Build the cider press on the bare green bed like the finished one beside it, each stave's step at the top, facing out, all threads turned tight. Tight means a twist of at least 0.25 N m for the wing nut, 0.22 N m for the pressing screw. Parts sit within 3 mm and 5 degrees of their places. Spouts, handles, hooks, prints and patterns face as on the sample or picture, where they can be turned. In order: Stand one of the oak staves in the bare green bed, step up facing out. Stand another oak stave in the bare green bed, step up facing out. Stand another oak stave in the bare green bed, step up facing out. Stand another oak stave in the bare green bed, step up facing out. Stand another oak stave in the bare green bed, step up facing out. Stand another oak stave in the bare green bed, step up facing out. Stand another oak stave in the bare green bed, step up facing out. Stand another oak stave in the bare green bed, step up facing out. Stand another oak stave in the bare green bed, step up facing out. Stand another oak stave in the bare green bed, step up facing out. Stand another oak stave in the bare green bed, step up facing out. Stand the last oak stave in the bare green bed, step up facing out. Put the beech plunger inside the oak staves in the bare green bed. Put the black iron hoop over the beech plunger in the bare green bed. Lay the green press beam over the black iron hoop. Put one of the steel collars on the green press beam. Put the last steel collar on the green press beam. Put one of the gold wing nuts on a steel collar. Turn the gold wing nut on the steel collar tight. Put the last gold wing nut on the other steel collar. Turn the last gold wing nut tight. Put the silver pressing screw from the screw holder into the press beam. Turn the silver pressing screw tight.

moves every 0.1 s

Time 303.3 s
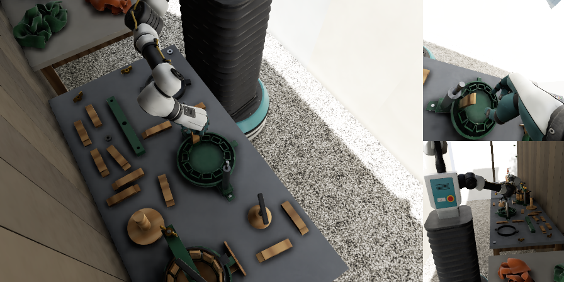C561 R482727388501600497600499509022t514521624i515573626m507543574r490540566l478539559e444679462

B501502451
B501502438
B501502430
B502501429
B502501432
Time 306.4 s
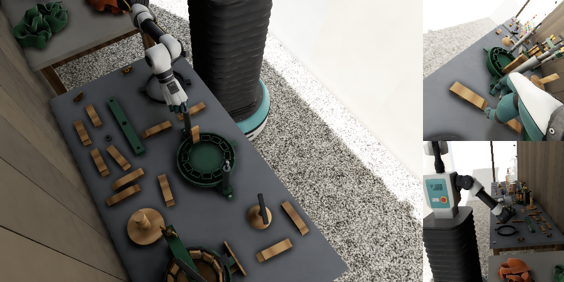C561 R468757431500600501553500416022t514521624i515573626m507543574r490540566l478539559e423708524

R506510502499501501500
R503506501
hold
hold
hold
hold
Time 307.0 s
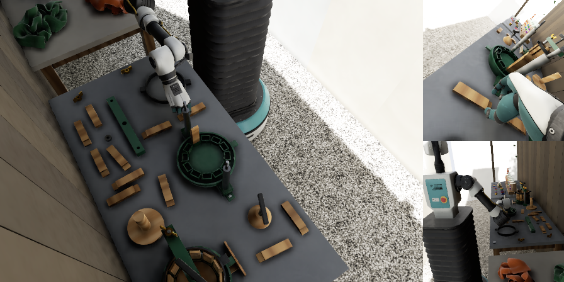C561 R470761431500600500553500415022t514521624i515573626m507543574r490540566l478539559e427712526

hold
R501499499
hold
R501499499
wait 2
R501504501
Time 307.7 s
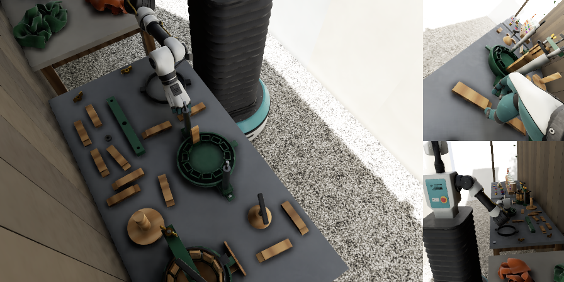C561 R470761431500600500553500415022t514521624i515573626m507543574r490540566l478539559e427712525

R501510501
R500514501
R500514500500500499500
R500514501
R501512501
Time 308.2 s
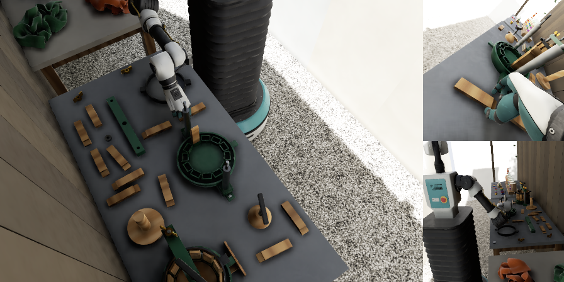C561 R469767431501600500553500415022t514521624i515573626m507543574r490540566l478539559e430714526

R501507501
hold
hold
Rt501505500i500494500
hold
Ri500494500
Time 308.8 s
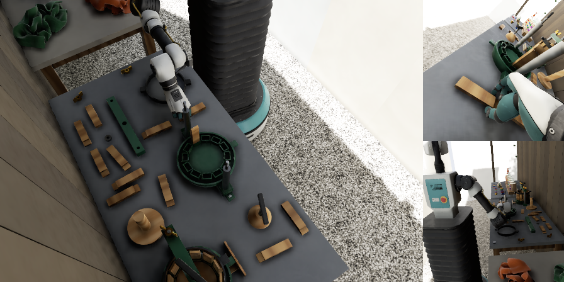C561 R470770431501600500553500415017t515524624i515569626m507543574r490540566l478539559e431715527

Rt500504500i500494500
Ri500494500
Rt500501500i500497499
R501498500m500501499r500500499
R502493501l501500499
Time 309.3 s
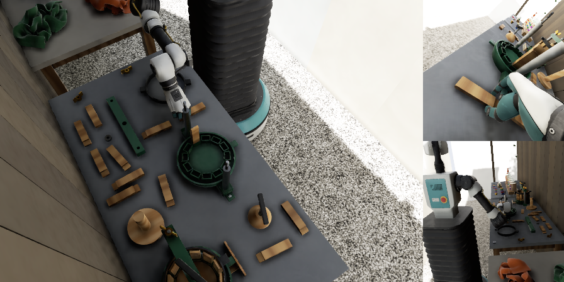C561 R470769431501600500553500415014t515525625i515565626m507543574r490540566l478539559e431715527

R503486501m500500498r500500498
R506478503
R509474505
R512473508
R513475508
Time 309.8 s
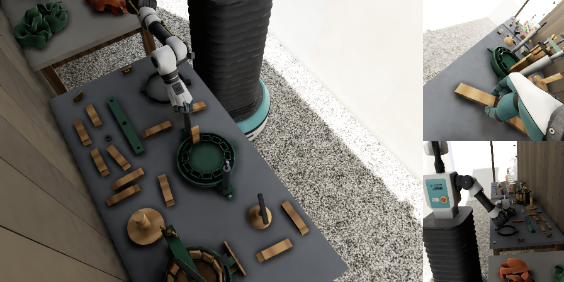C561 R472760433501600500553500415014t515525625i515565625m507543572r490540564l479539558e428713527

R514479508
R512485507
R508491504
hold
hold
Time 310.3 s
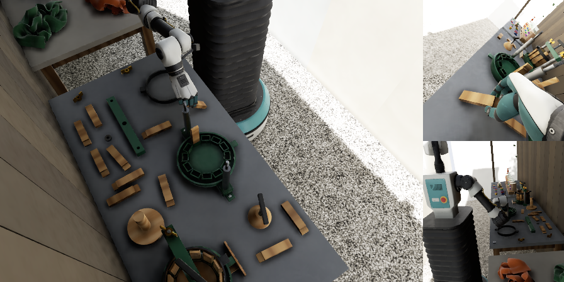C561 R477754435501600500553500415014t515525625i515565625m507543572r490540564l479539558e428713527

hold
Rt500504499i500497500
R501498500t501509498i501493498m500500499r500501499l500500499
R503493499499499502500t501513497i502488497m500500497r500500497l500500497
R506487496497497503500r500500497
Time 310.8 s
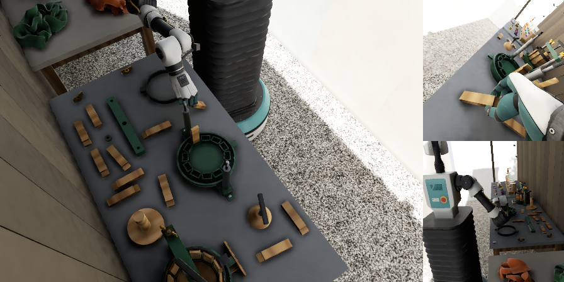C561 R477753435499600499553500415013t515526624i515565625m507543570r490540562l479539556e428713527

R510482492493494505500t501513497i502487497m500500497r500500497
R513482489490490508500m500500497r500500497l501501498
R516483488489487509500m500500497l501501498
R517485488489486509500m500500497r500501497l500501498
R516485488489485509500
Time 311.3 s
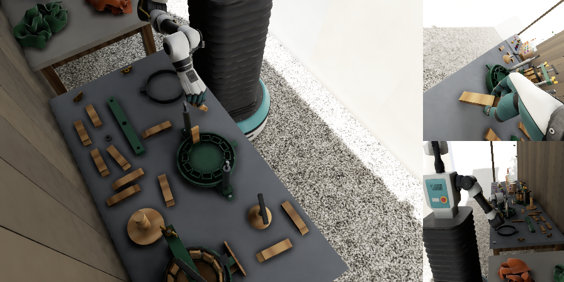C561 R483745429489598482568494427013t515526624i515564626m507544566r490541558l479540553e438719524

R515486487488485509500t501514496m500501497r500501498l500501498
R514486487488484508500
R513488487489484507500
R513487486489484507500t501513497r499501499l500501499
R512488486489484506500
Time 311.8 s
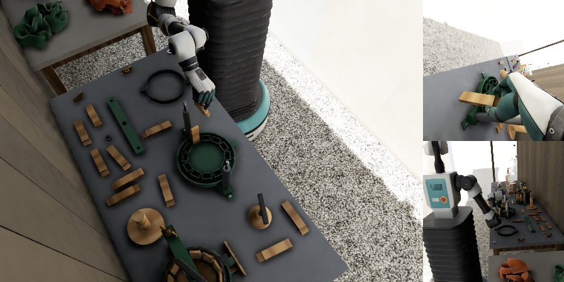C561 R488740422484591462584493447013t515527624i515564626m507545563r490542557l478542551e447723521

R511488485489483506500
R509488485489483506500
R508488483489482505500
R506488483489482505500
R504489481489482505500
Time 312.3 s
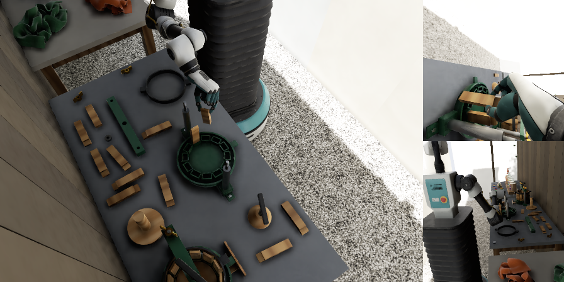C561 R493734412491580441597494477013t515527624i515564626m507545563r490542556l478542551e447721515

R502490480490483504500
R500492480491485503500
R498495481492487503500
R498499484494490502500
R498502488497493501500
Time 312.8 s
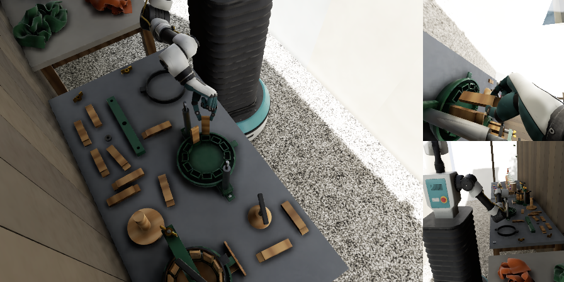C561 R492732403502571430600498500013t515527624i515564626m507545563r490542556l478542551e443716507

R499503493
R500504497
hold
R501500501499500501500
hold
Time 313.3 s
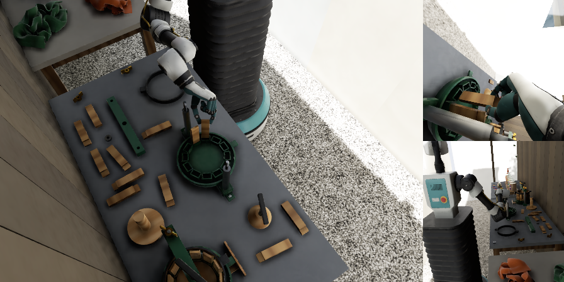C561 R492734401503571430600498502013t515527624i515564626m507545563r490542556l478542551e443715506

hold
hold
R501498501
hold
hold
R501497502
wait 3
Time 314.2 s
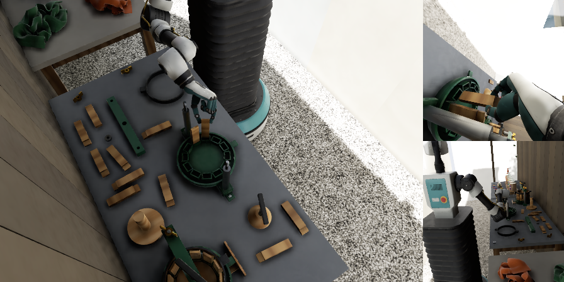C561 R492733401502571429600499502013t515527624i515564626m507545563r490542556l478542551e443716506

R500502500500499499500
R499505500500497497500
R499506501
R499505501
R500505501
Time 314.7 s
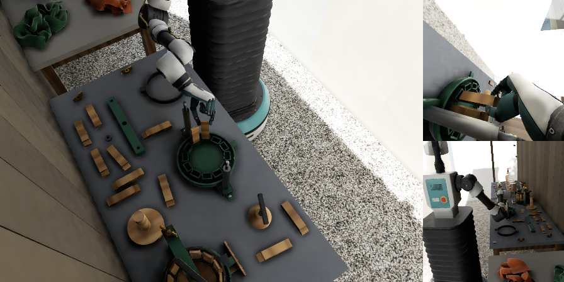C561 R492736401506571429600496504013t515527624i515564626m507545563r490542556l478542551e442715506

R501506501
R501507501
R501509501
R501509501
R501509501
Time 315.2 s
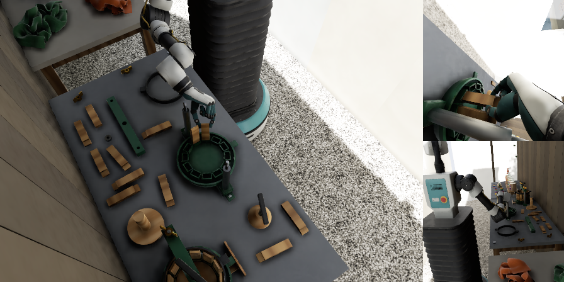C561 R492741401506571429600496504013t515527624i515564626m507545563r490542556l478542551e443716507

R501505501
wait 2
Rt501510498i501491497r500501500
Rt500503499i500497499
Rt500499500i500501500r500499500
Rt500497500i500503500r500499500
Rt500495500i500505500
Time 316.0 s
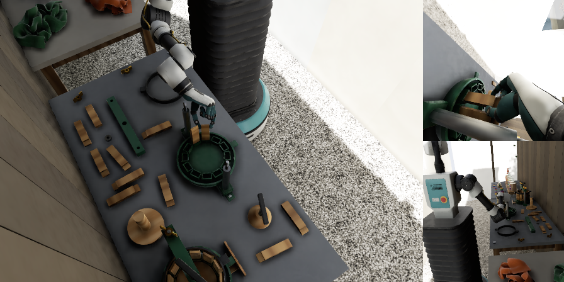C561 R492742401506571429600496504016t515525624i515566626m507545563r490542556l478542551e443716508

hold
hold
hold
R501497502
R501491505
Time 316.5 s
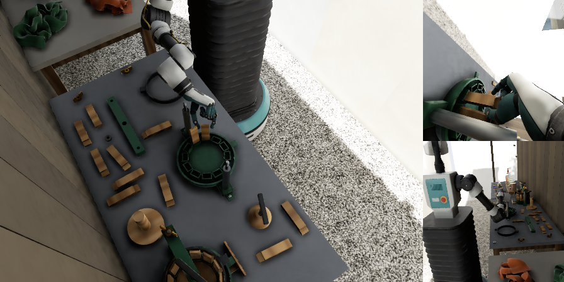C561 R492742401506571429600496504021t515521624i515570626m507545563r490542556l478542551e443716508

R500484508t500501500i500501500m500499502r500500502l500499501
R501475512t500502500m500499506r500500504l500498504
R502470513t501500500i500502500r500499503l501497504
R506461506504502501500t500499500m499500506r500499506l501498505
R509456496509506502500t500499500m499500506l500500503
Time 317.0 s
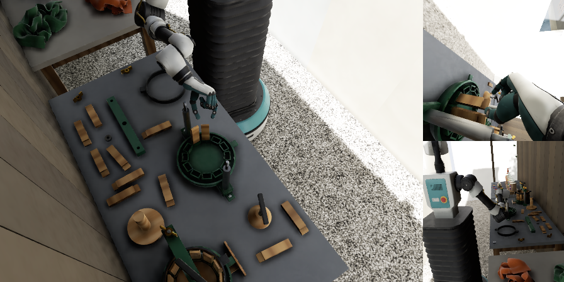C561 R492731406505572430600496504021t515521624i515572626m507543569r490541561l478539555e438714508

R508461485513509502500r500500504l500500503
R503473480515512502500m500500502r500500502
R495485478515513501500m500500501r500500502l501500502
R489491480515514500500
R482498482515514499500
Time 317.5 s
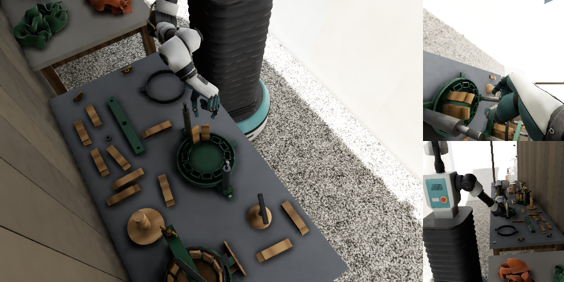C561 R491720397492586449599500484022t515521624i515573626m506543574r490541565l479539559e452711492

R480502485514514498500
R476506487514515498500m500501501
R475509489513515497500
R473511492512515496500
R471513494511515496500
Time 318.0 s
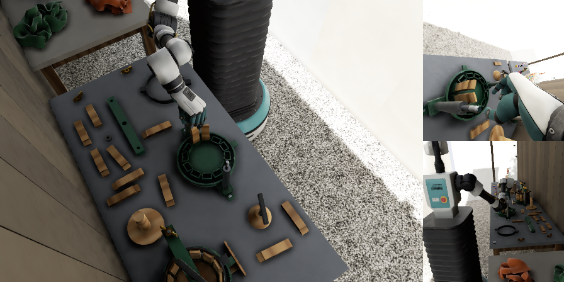C561 R480724391487596474592501461022t515521624i515573626m506544574r490541566l479539559e452705484

R469516498511516495500
R467517500511516494500
R466520503510517493500
R466520505509516493500
R465523509508516493500
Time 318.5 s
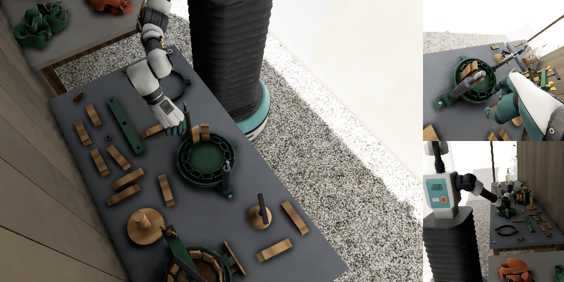C561 R464734392493600494579502438022t515521624i515573626m506544574r490541566l479539559e444701485

R464524512508517493500
R463527516507517492500
R462528519506517492500
R461530523506516492500
R463530526505515492500
